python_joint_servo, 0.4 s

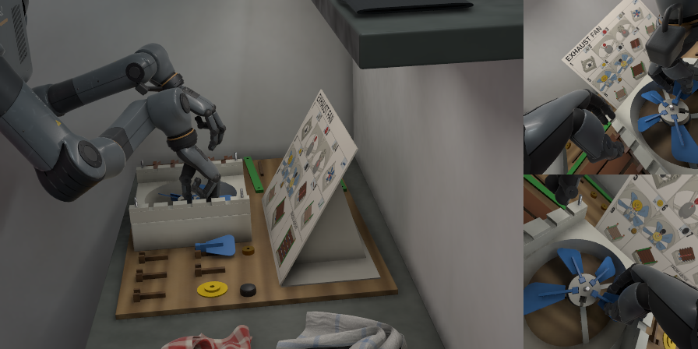R joints 33 13 -68 94 19 -90 75, 430 79 84, -37 -4 -93, 93 0 -37, 4, tips 16 42 122, 25 61 124, 6 63 123, -13 42 57. L joints -15 23 -9 129 19 -72 3, 454 250 161, 1 0 -100, -96 27 -1, 43, tips 17 -17 124, 26 -77 125, 6 -77 124, -13 -40 67. Torso joints 790. Base. Camera 496 -1497 741, 5 93 -36, 100 -8 -5
right.servo_j([0.581, 0.218, -1.184, 1.634, 0.336, -1.578, 1.303])
right.gripper.move(0.004)
right.move_thumb(0.016, 0.042, 0.122)
right.move_index(0.025, 0.061, 0.124)
right.move_middle(0.006, 0.063, 0.123)
right.move_ring(-0.013, 0.042, 0.057)
left.servo_j([-0.256, 0.398, -0.164, 2.254, 0.334, -1.256, 0.046])
left.gripper.move(0.043)
left.move_thumb(0.017, -0.017, 0.124)
left.move_index(0.026, -0.077, 0.125)
left.move_middle(0.006, -0.077, 0.124)
left.move_ring(-0.013, -0.040, 0.067)
torso.move(0.790)
base.move(0.000, 0.000, 0.000)

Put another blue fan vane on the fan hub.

right.servo_j([0.613, 0.228, -1.208, 1.589, 0.376, -1.488, 1.170])
right.gripper.move(0.000)
right.move_thumb(0.017, 0.048, 0.120)
right.move_index(0.024, 0.057, 0.123)
right.move_middle(0.006, 0.061, 0.122)
left.servo_j([-0.255, 0.398, -0.164, 2.253, 0.335, -1.256, 0.046])
left.gripper.move(0.044)
left.move_thumb(0.016, -0.017, 0.123)
left.move_index(0.026, -0.077, 0.124)
